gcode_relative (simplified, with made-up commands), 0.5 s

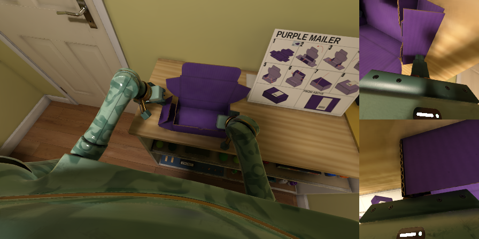R 462 -123 26, 64 3 -77, -5 100 0, 9. L 456 157 70, 36 -36 -86, -5 92 -40, 0. Base. Camera 123 14 571, 47 10 -88, 21 -98 0

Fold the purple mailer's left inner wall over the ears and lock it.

T1 G91 G1 X0.0 Y0.0 Z0.0 A0.0 B0.0 C0.0 S0.0
T2 G91 G1 X-1.2 Y-27.7 Z10.2 A7.8 B-9.0 C2.6 S38.2
